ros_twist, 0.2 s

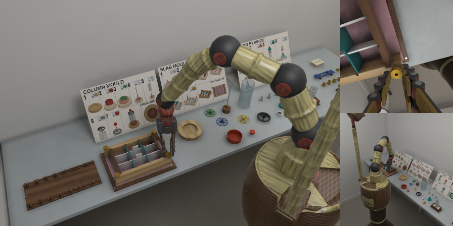R 567 148 114, -21 18 -96, -64 -77 0, 23. Base. Camera -61 899 1317, 46 -56 -69, -77 -64 0

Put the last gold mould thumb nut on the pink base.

twist: {linear: {x: 0.002, y: -0.003, z: -0.012}, angular: {x: 0.00, y: 0.00, z: 0.00}}
gripper: {position: 0.000}
cmd_vel: {linear: {x: 0.000, y: 0.000}, angular: {z: 0.00}}
